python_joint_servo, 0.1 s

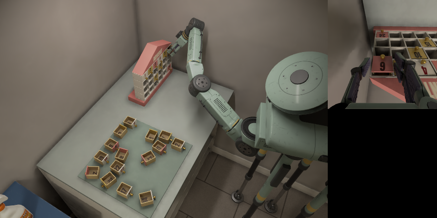R joints 24 112 82 53 -73 -94 -61, 731 -529 229, 53 -13 -84, 24 97 0, 58. Torso joints 555. Base. Camera 431 787 1255, 18 -62 -76, -97 -26 -1
arm.servo_j([0.425, 1.949, 1.431, 0.923, -1.274, -1.643, -1.061])
arm.gripper.move(0.058)
torso.move(0.555)
base.move(0.000, 0.000, 0.000)

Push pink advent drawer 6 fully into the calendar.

arm.servo_j([0.375, 1.965, 1.429, 1.059, -1.309, -1.659, -1.155])
